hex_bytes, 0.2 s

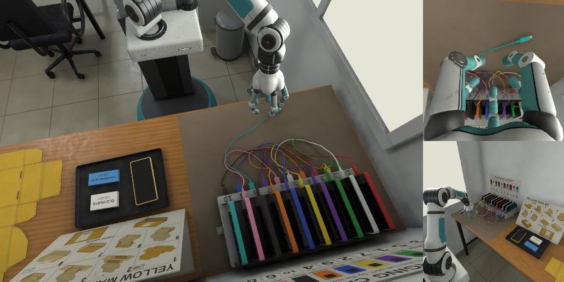R 181 668 418, 9 96 -28, 76 -25 -60, 62, tips 0 -38 147, 37 -12 147, 23 31 147, -23 32 147, -37 -12 146. Base. Camera 1599, -2 92 39, 100 2 0

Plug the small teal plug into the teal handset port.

96F8568AF9AF7F9B499BC800800800800800800800800800800800800800800800800800800
